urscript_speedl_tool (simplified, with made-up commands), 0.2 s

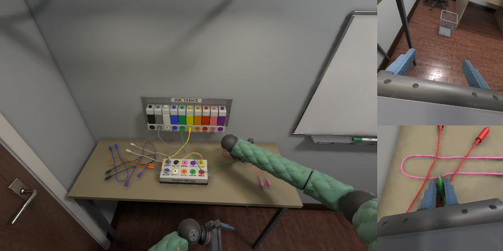R 317 799 653, 56 80 22, 37 0 -93, 18. L 181 860 250, 86 50 -4, -4 0 -100, 99. Base. Camera 1673, 0 65 76, 100 0 0

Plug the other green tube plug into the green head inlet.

right: speedl(in_tool([-0.008, 0.001, 0.014, 0.00, 0.00, 0.00]), a=5)
right: rq_move(213)
left: speedl(in_tool([0.000, 0.000, 0.000, 0.00, 0.00, 0.00]), a=5)
left: rq_move(24)
set_base([0.000, 0.000, 0.00])
